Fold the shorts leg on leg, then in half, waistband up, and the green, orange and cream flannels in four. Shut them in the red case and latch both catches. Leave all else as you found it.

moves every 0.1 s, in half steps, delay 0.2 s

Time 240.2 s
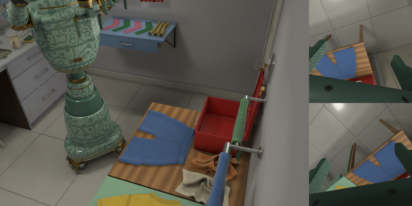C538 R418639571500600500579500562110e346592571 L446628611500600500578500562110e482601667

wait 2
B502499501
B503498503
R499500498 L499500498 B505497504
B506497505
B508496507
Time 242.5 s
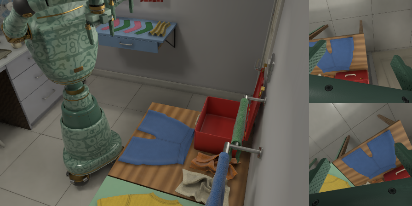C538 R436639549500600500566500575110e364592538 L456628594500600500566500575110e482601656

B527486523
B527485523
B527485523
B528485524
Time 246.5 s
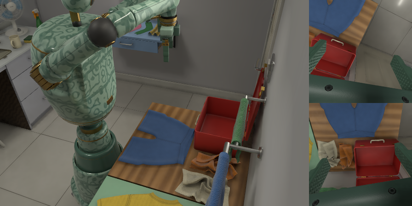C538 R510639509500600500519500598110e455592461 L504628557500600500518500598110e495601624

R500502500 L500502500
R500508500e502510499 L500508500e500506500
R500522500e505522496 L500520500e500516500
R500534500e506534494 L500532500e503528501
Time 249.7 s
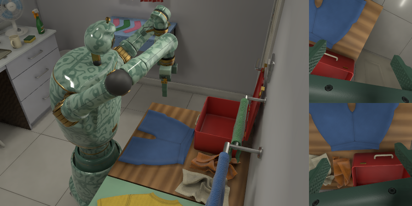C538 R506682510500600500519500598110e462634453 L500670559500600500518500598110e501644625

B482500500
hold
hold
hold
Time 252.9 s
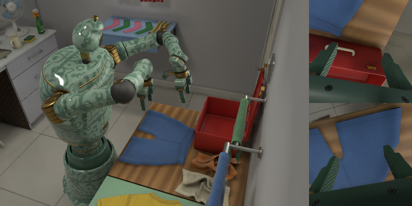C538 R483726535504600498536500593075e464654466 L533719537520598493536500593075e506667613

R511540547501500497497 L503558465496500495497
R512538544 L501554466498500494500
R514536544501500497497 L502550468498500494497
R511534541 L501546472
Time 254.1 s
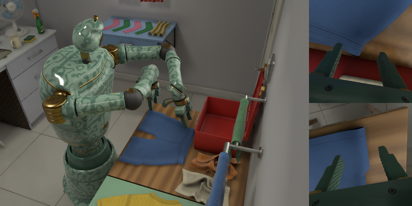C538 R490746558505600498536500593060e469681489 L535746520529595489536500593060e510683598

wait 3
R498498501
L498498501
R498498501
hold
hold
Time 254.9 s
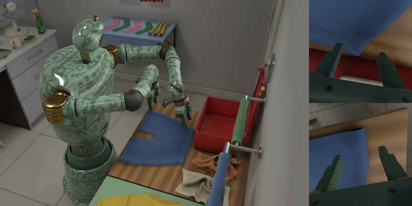C538 R490746558505600498536500593060e469683489 L535746520529595489536500593060e510683598

R498502501 L500502500
R498508501500500500497 L502506499500500500497
R500514500e499522498 L503514497
R500520500e498530501 L505520496
R500524500e497532503 L508522497e499522496
R499526503500500500496e497534503 L508524497500500500496
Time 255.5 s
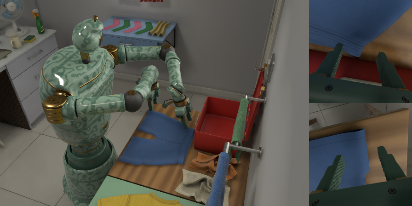C538 R490748558505600498536500593057e469685489 L535748520529595489536500593057e510684597

R499528503e497534503 L507528496
R500528500e496532501 L508526493
R498524501e494528502 L509522495
R498520501500500500497e494526502 L506518498499500498497
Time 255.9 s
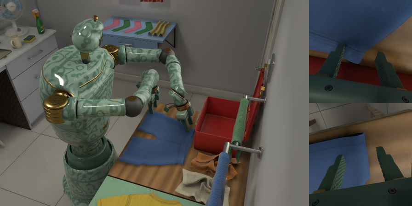C538 R490754558505600498536500593053e468692489 L537754519528595489536500593053e510689596

R498516501e496520501 L504518501
R502512499e498514501 L504520501
L504522501503500501500
R502510499
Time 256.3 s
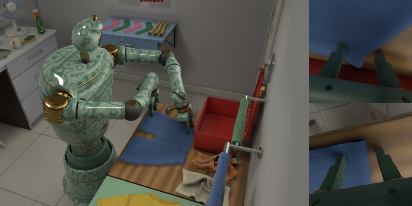C538 R489758558505600498536500593050e467697490 L539756518529595488536501593050e510691595

hold
hold
R502508499502500499497 L505516503
R500506500502500499496 L503512501506498498497
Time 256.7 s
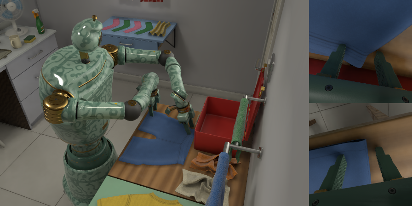C538 R489758558505600498536501593050e467698490 L539756518528595487537502593050e510691595

R500504500 L503506501
R500502500502500499495 L503504503504498499495
L501502502
R499502498501502497495 L500502500502500499495
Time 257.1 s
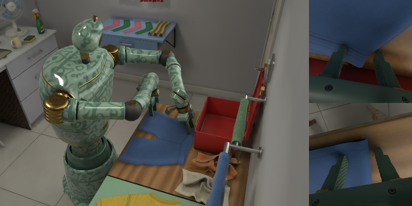C538 R489758558504600497536501593042e467698490 L539756518528595488536501593042e510691595

L499504498
R499502498502500499495 L499504498502500499495
R499502496 L499504498
R499502496500500500495 L499504498502500499495
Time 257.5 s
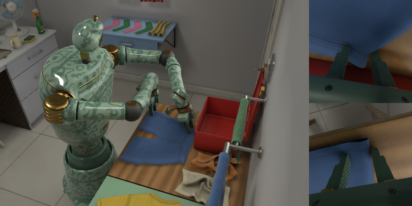C538 R489758558505600498536500593032e467698489 L539756517528595488536501593032e510690594

R499502496 L499504498
R499502496500500500496 L499504498500500500496
R499502496 L499504496
R499502496500500500495 L499504496500500500495
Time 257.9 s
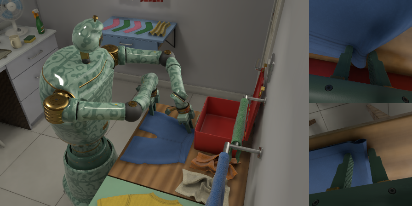C538 R489758557505600498536500593023e467698489 L539756517528595489536500593023e510690594

R499502496
R499504496500500500495 L499504498502500499495
R499502496 L499504496
R499502496500500500496 L499504496500500500496
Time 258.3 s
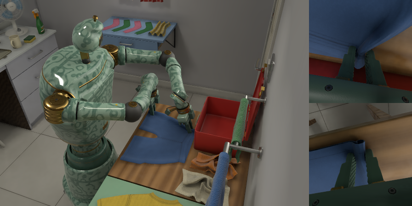C538 R489758557505600498536500593013e467698488 L538756516528595488536501593014e510690593

R499502496
R499502496 L499504498500500500497
hold
hold
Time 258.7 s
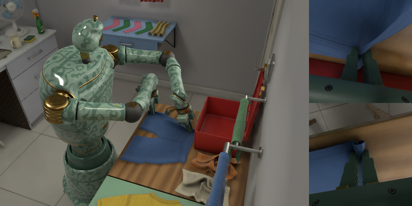C538 R489758556505600498536500593008e467697487 L538756516528595489536500593008e510690592

R497502499500500500497
L499504498500500500497
R500504500501500502503
R500502500501500502495 L500504500
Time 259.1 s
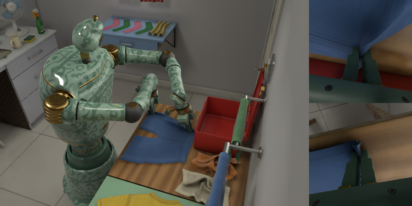C538 R488758556506600498536500593004e467697487 L538756516528595489536500593007e510690592

hold
hold
hold
hold
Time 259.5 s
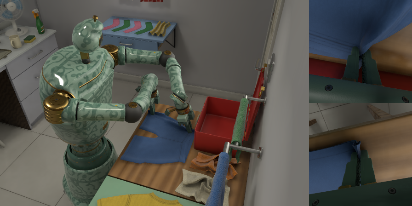C538 R489758556505600498536500593003e467698487 L538756516528595489536500593007e510690592

hold
R497494499502500499500 L500498500501500497500
R497484499504500499500 L500494500
R497478499504500499500 L499490498501500497500
R497474497504500501500 L499486496501500497500
R496472493506500500500 L499484496503500497500
R495470491506500500500 L496484495
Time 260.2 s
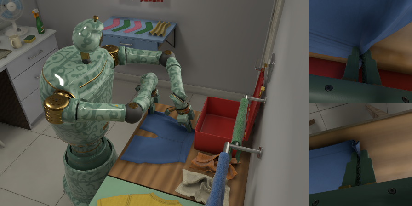C538 R488755555506600500536498593003e468696485 L538755516530595490536499593007e510689592

R494468489506500500500 L496482493501500497500
R493468485506498498500 L497482491503500497500
R491466480506498498500e501496466 L496482489503500497500
R489466474508500499500 L494480487503500497500
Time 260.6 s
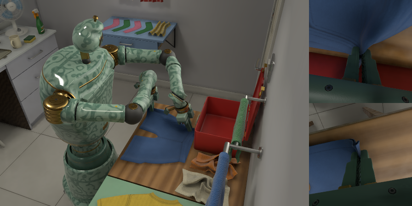C538 R488749553506600505536493593003e469694480 L538751514532594491536497593007e511687590

R487466473508500499500 L493480485503502495500
R486466469506500500500 L492482482503502495500
R484466463506500500500 L491482480503500497500
R484468457508498499500 L492482477505500496500
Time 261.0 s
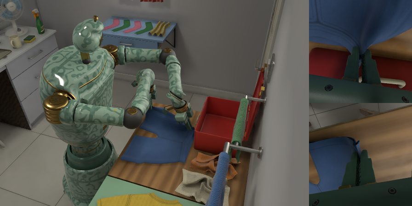C538 R486741548507599511535487593003e469692471 L537747512534594493537493593007e511684586

R481470454508498499500 L491484473505500496500
R479472450508500499500 L489484472503500495500
R478476446508500499500e478510434 L489484472503500495500
R477480444508498499500 L488486470505500496500
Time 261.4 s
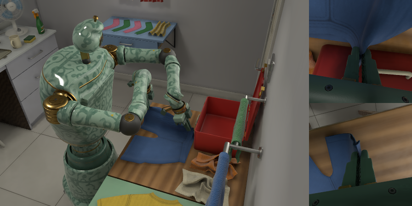C538 R482734539508598517534481592003e467691459 L535744506537593496536489593007e510681580

R477484442508498499500 L487490468505502496500
R476486440508500499500 L487492468503502495500
R476490440508500499500 L487492468503500495500
R475494443508500499500 L487494468503500495500
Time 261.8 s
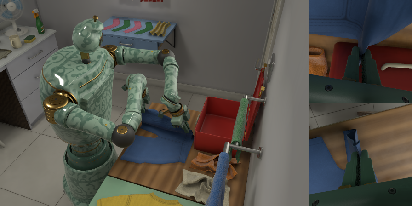C538 R477729526509597524533474591003e461692443 L532741500540592499536485592007e508678572

R476498440508500499500e447522435 L486498469503500497500
R477500442508498499500 L486500469503500497500
R478506446508498499500 L488502470504502494500
R479508448508500499500 L489502472
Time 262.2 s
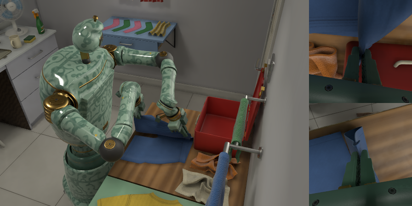C538 R472728513510595530533468589003e451696428 L530740493543590501536482592007e506677563

R480510452508500499500 L489504474503500497500
R481512456508500499500 L490506476503500497500
R482516458506500500500 L491506478503500495500
R483516461506500500500 L491506480
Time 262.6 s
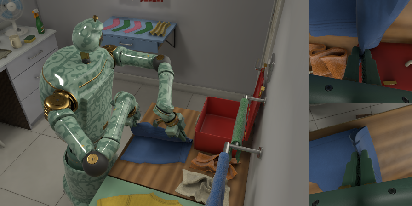C538 R468730501511592537532462587003e437699416 L527741486545589504536478591007e502677555

R487516466506500500500 L492506482501502497500
R488516470506498500500 L492508484503502497500e488514477
R489516474506498498500 L495508485503500497500
R490516476504500499500 L494508487501500497500
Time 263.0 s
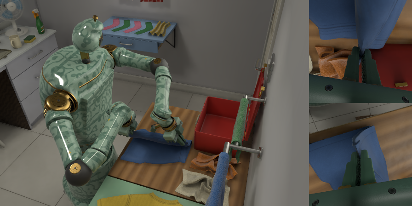C538 R464733492511590541532457585003e423702408 L525742481547588505536476590007e499678549

R491514480504500501500 L495506491501500497500
R491514484504500501500 L496506493501500497500
hold
L499500498
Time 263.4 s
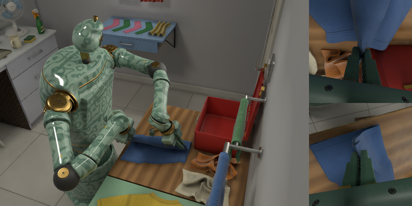C538 R462737486511589545531454583003e413703405 L524744478549587507535473590007e496681546

hold
hold
hold
hold
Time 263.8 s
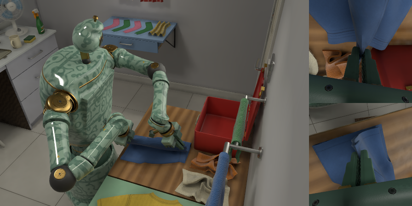C538 R462738485511588546531453583003e411703404 L524745478550587507535473590007e496681545

R497512484504500499500 L497502492501500497500
R494524468508500497500 L497506484503500497500
R490530470510500499500 L494510483505500496500
R491534478508500499500 L494514487503502495500
R493532485506500498500 L497518492503502495500
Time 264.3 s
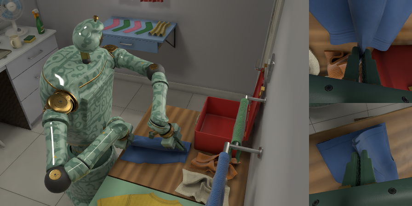C538 R461741482512587548531451581003e405703403 L524746476551586508535471589007e494682542

R494530489506500498500 L498516494
R497528491506500500500 L496514495501500497500
R498526494506500500500 L497512497503500497500
R497522499506500498500 L499512498
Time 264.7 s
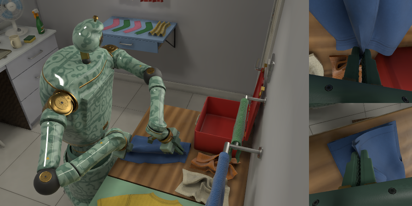C538 R460748478512584553530446579003e397703402 L523749474553584510535468588007e491685538

R497518499504500499510 L500510500501500497505
R499510498502500499506
L498500501500500500504
R498498501500500500507 L497498499
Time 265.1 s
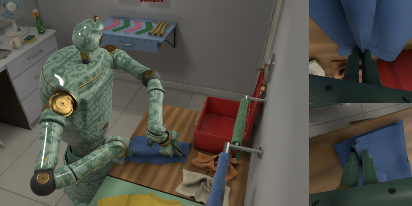C538 R459754477513582556530443576014e394705402 L523752473555583511534466588012e489687537

R497496499500500500515 L497496499500500500508
hold
hold
R500498500 L499498498
